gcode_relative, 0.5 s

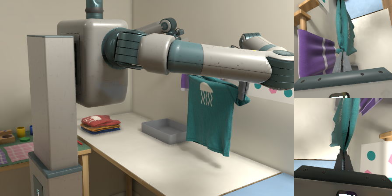R 640 -199 359, 30 35 -89, 95 -5 30, 4. L 640 140 428, 30 -35 -89, -95 -4 -30, 4. Base. Camera -462 -1117 631, 54 81 -20, 83 -55 1

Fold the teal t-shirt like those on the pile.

T1 G91 G1 X27.2 Y0.5 Z-30.1 A-1.0 B-3.5 C-1.1 S3.1
T2 G91 G1 X27.2 Y-0.6 Z-28.3 A0.9 B-3.5 C1.1 S5.4
